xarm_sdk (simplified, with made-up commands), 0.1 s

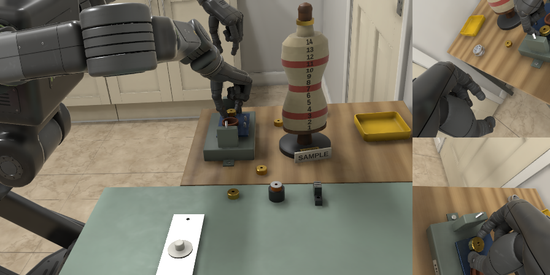R 473 31 60, 0 -1 -100, 71 70 -1, 12, tips 16 28 124, 15 66 126, 6 44 64, -10 40 57, -22 41 51. L 456 242 139, 0 0 -100, -86 51 0, 16, tips 15 -25 124, 15 -68 125, 7 -44 74, -10 -40 66, -22 -39 59. Base. Camera 560 -923 518, -14 87 -48, 99 10 -10
right.set_servo_cartesian([473.1, 30.7, 60.3, -179.6, 0.2, 134.7])
right.set_gripper_position(104)
right.move_thumb(15.7, 28.4, 123.9)
right.move_index(15.2, 66.2, 125.5)
right.move_middle(6.3, 44.0, 63.6)
right.move_ring(-9.5, 40.4, 56.8)
right.move_little(-22.0, 40.5, 51.3)
left.set_servo_cartesian([456.4, 241.9, 139.2, -179.9, -0.2, -121.0])
left.set_gripper_position(141)
left.move_thumb(15.3, -25.1, 124.4)
left.move_index(15.2, -68.4, 125.5)
left.move_middle(6.6, -43.7, 74.2)
left.move_ring(-10.0, -40.4, 65.7)
left.move_little(-21.5, -39.2, 59.4)
base.move(0.0, 0.0, 0.0)

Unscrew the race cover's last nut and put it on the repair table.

right.set_servo_cartesian([473.0, 30.8, 60.2, -179.6, 0.2, 105.7])
right.set_gripper_position(106)
right.move_thumb(15.9, 27.9, 123.9)
right.move_index(15.2, 66.0, 125.4)
right.move_middle(6.3, 44.0, 63.7)
right.move_ring(-9.7, 40.9, 56.9)
right.move_little(-21.8, 40.5, 51.2)
left.set_servo_cartesian([456.6, 241.9, 138.9, -179.9, -0.2, -121.0])
left.set_gripper_position(138)
left.move_thumb(15.4, -25.3, 124.4)
left.move_index(15.1, -67.9, 125.4)
left.move_middle(6.5, -43.8, 74.4)
left.move_ring(-10.0, -40.4, 65.4)
left.move_little(-21.3, -39.3, 59.5)
base.move(0.1, 0.0, 0.0)
